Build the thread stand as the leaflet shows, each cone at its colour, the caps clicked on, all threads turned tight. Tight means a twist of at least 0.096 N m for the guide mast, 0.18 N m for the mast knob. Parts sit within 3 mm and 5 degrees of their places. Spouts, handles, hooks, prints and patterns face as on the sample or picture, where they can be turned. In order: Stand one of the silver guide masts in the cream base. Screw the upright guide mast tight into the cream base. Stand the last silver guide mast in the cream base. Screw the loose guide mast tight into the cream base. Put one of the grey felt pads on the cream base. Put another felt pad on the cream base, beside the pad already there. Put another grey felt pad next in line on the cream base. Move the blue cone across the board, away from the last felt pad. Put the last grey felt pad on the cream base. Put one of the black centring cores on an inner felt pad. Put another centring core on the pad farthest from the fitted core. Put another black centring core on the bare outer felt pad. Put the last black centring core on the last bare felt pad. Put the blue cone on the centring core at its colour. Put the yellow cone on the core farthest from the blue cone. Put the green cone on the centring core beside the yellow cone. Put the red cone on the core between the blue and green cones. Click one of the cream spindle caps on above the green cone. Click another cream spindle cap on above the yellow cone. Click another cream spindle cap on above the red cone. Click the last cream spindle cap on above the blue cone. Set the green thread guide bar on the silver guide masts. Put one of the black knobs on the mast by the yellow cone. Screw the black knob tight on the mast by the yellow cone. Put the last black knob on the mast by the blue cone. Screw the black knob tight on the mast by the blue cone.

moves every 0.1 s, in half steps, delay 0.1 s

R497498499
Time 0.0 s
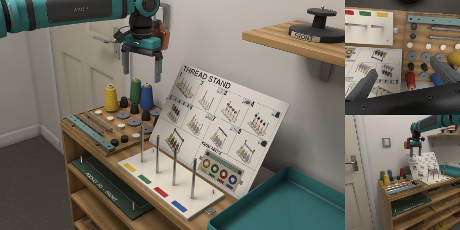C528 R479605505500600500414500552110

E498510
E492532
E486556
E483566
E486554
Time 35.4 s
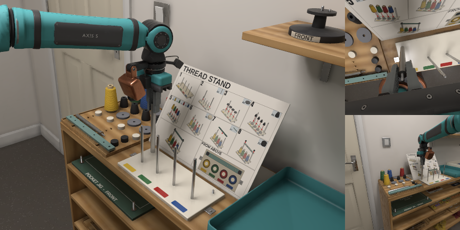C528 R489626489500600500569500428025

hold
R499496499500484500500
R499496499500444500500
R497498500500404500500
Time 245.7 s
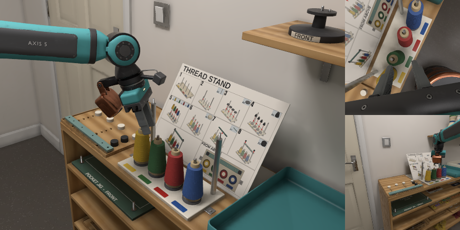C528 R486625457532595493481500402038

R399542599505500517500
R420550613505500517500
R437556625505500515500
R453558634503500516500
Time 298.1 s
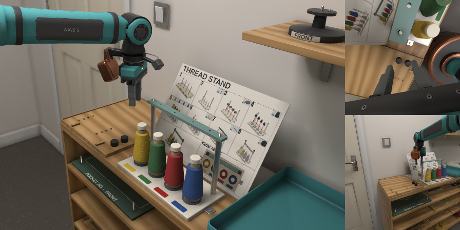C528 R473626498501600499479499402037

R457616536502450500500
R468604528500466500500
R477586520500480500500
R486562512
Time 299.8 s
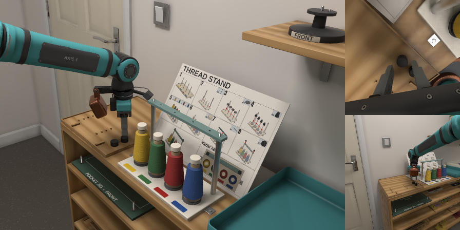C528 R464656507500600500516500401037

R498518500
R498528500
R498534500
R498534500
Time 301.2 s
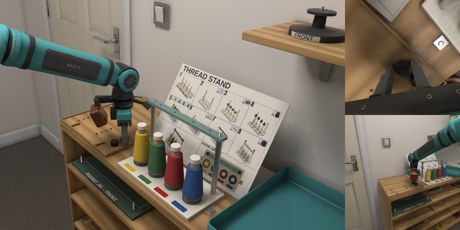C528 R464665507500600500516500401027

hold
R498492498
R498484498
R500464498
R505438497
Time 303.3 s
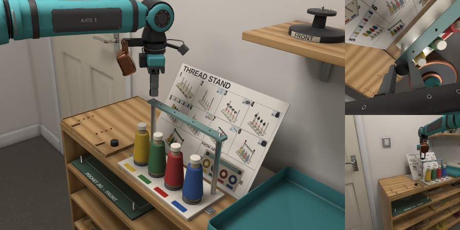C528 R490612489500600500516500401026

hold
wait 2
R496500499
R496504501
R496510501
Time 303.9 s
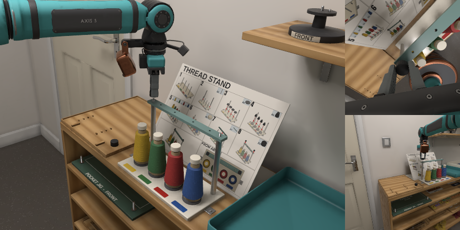C528 R490612489500600500516500401026

R498512500
R498512500
R498510500
R496510499
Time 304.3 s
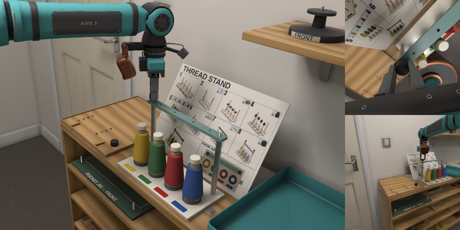C528 R490615490500600500516500401026

R496510499
R498508500
R498498500
hold
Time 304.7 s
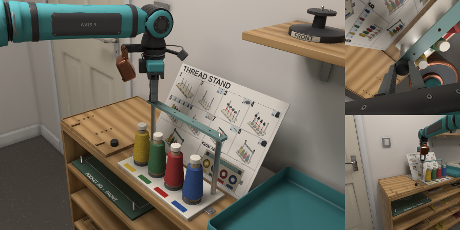C528 R489616489500600500516500401026

hold
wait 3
R498498500502546500500
R498498500502590500500
R498498500502624500500
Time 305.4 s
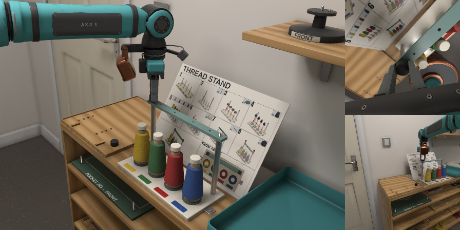C528 R490616489500600500510500401026

R498498500502632500500
R498498501502634499500
R498498501502634499500
R497498500502632499500
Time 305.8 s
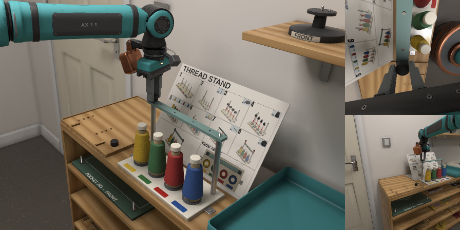C528 R490616489500600500438500422026

R497498500501632498500
R497498501501634498500
R498498501501634498500
R498498500500634498500
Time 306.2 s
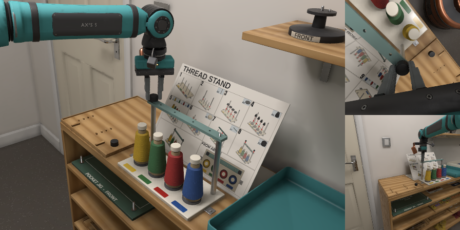C528 R489616489500600500400500491026

R498498500502632498500
R498498501501634497500
R498498501502634499500
R497498500500634500500
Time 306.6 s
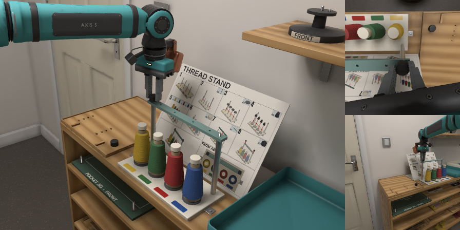C528 R489616489500600500425500566026

R497498500500632500500
R497498501500632500500
R498498500500634500500
R498498500500634500500
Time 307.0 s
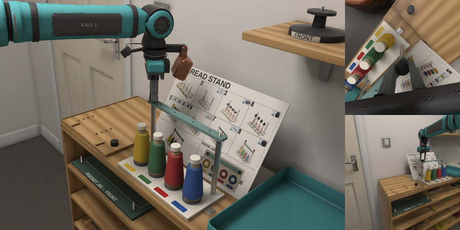C528 R489616489500600500495500600026

R498498500500634500500
R498498501500632500500
R498498501500634500500
R497498500500634500500
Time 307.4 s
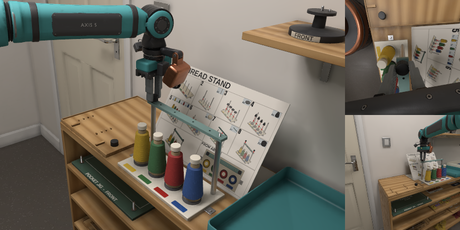C528 R489616489500600500569500572026

R497498501501634498500
R497498501501632498500
R498498500500632500500
R498498500502634500500
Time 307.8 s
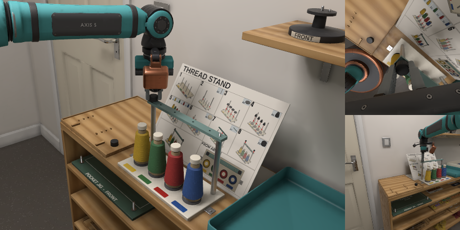C528 R489616489500600500600500499026

R498498500502626500500
R498498501502588499500
R497498499500546500500
hold
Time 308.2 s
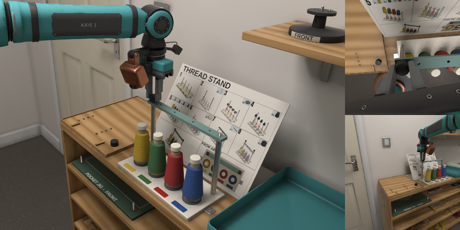C528 R489616489500600500574500432026

hold
hold
R497498500500498500510
hold
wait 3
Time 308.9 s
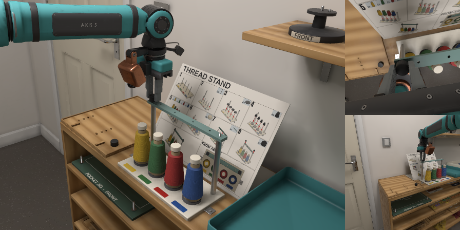C528 R489616489500600500570500428026

hold
hold
hold
R499496499501494499500
R499496499501458499500
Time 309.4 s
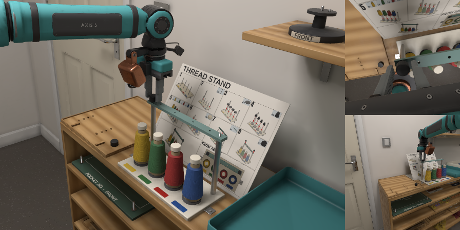C528 R489616490500600500570500428036

R497496500500416500500
R497496500500386500500
R497498499500374500500
R497498499500372500500
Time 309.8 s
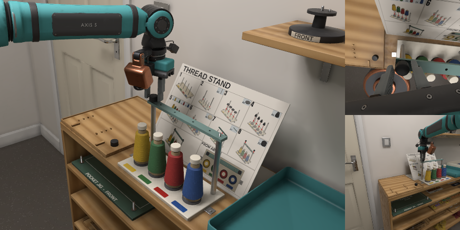C528 R490616490500600500592500461036

R496498499500372498500
R496498500500372498500
R496496499500372498500
R498496499500372500500
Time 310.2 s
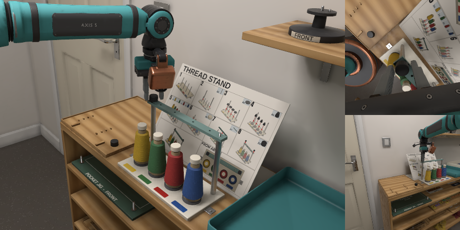C528 R490616490500600500593500537036

R498496499500372500500
R499498499499372499500
R497498500499372498500
R496498500499372498500
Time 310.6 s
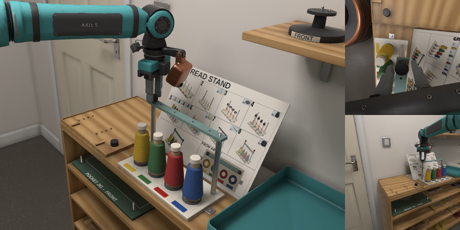C528 R490616490500600500540500591036

R496498499500372500500
R498496498502372500500
R498496498500372500500
R498496499500372500500
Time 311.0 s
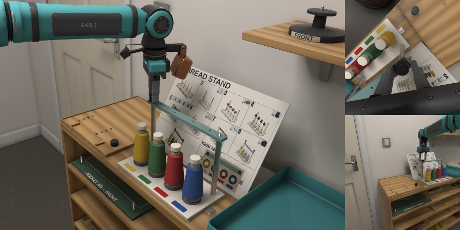C528 R489616490500600500465500594036

R497498501500372500500
R497498500500372500500
R497498500500372500500
R497498499500372500500
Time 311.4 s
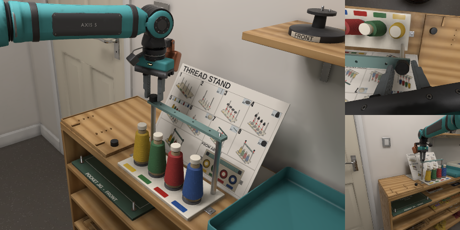C528 R490616490500600500409500542036

R498496499500372500500
R498496498500372500500
R496496499500372500500
R496498499500372500500
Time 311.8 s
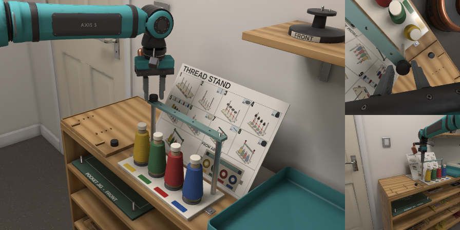C528 R490616490500600500406500466036

R497498501500380500500
R499498499500416500500
R497498500500456500500
hold
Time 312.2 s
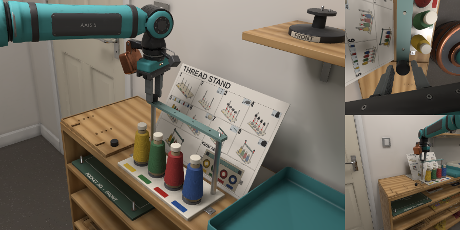C528 R490616490500600501451501413036

R497496499500498500480
R497496499
hold
hold
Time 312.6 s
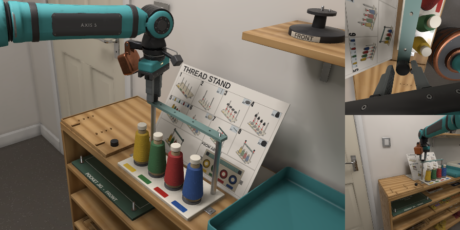C528 R490616489500600501456501410036

hold
hold
R498498501500508500500
R498498501500544500500
R498498501500584500500
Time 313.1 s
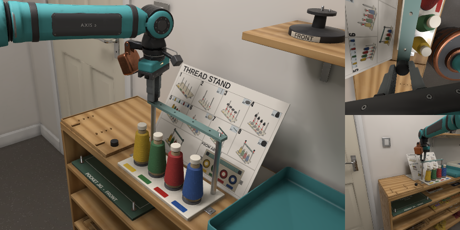C528 R490616489500600501455501411026

R497498499500614500500
R497498500500626500500
R497498500500630500500
R497498501500630500500
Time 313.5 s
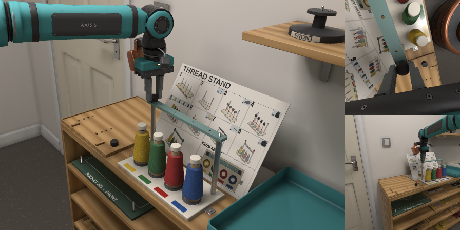C528 R490616489500600500413500450026

R497498501500628500500
R498498500502628500500
R498498500502628500500
R498498501502628499500
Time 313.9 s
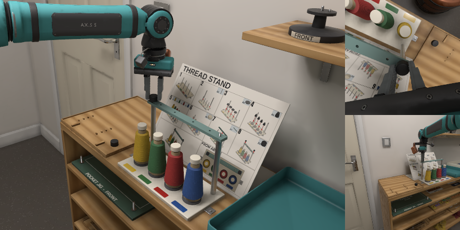C528 R489616489500600500403500526026

R498498501500628500500
R498498501500628500500
R497498500501628499500
R497498501503628499500
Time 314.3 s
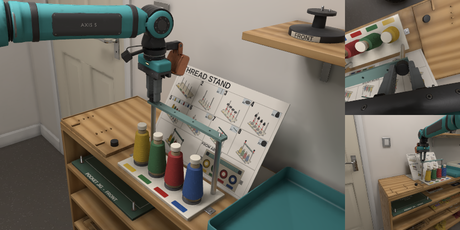C528 R489616489500600500449500586026

R497498501503628499500
R498498500502628500500
R498498500502628500500
R498498500502628500500
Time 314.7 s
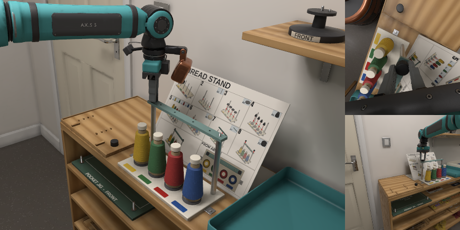C528 R489616489500600500524500597026

R498498501502628499500
R498498501500628500500
R497498500501628499500
R497498501501628498500
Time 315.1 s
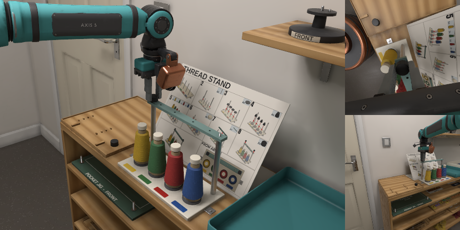C528 R489616489500600500585500552026

R498498499501628498500
R498498500502628500500
R498498500502628500500
R498498500502622500500
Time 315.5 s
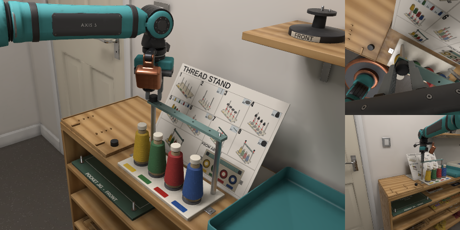C528 R489616489500600500597500477026

R498498501500586500500
R497498500500544500500
hold
hold
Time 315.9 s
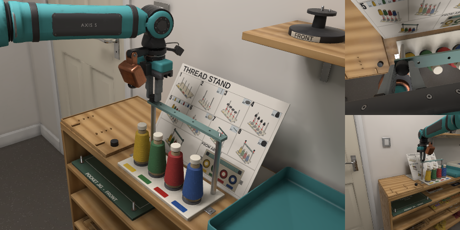C528 R490616489500600500570500429026

hold
R497498500500500500510
hold
hold
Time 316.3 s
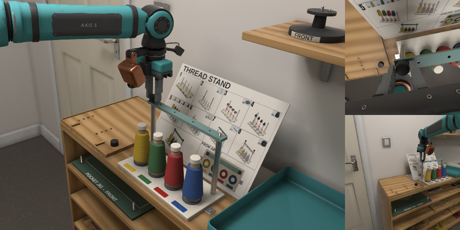C528 R489616490500600500569500428036

hold
R499496499500492500500
R499496499500456500500
R497498500500416500500
R497498500501386499500
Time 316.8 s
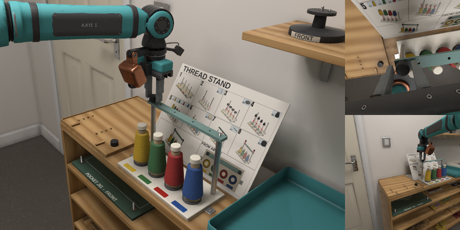C528 R490616490500600500574500433036

R497498499502374499500
R497496499499372498500
R496496499500372498500
R496496500500372498500
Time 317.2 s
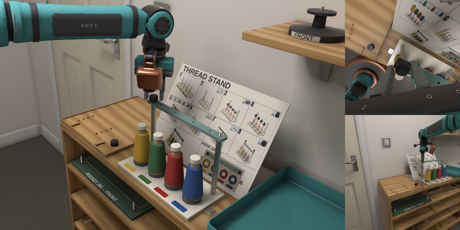C528 R490616490500600501600500499036

R496498499500372500500
R498498499500372500500
R498498499498372499500
R499496499499372499500
